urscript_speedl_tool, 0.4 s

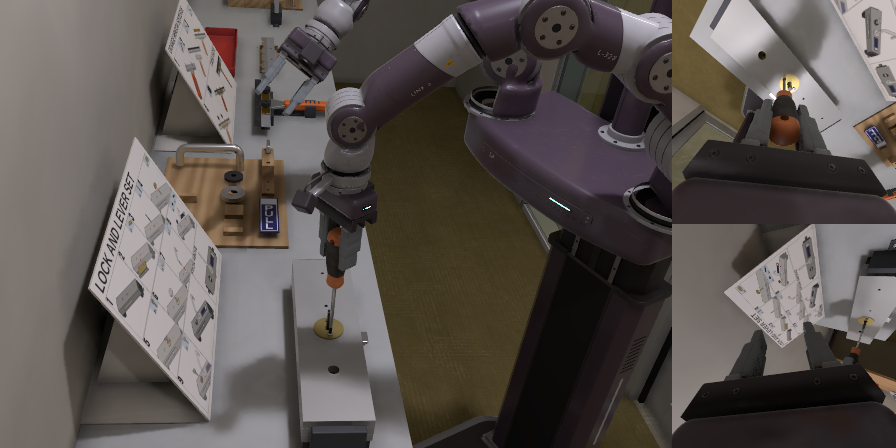R -63 540 1182, -53 66 -53, 82 55 -13, 52. L 57 634 859, 1 100 0, -65 1 76, 33. Base. Camera 879, 5 56 83, 100 -8 0

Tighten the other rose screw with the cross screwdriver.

speedl(in_tool([0.000, 0.000, 0.000, 0.00, 0.00, 0.00]), a=5) # right
rq_move(115) # right
speedl(in_tool([0.001, -0.002, -0.009, -0.04, 0.01, -1.61]), a=5) # left
rq_move(192) # left
set_base([0.000, 0.000, 0.000])
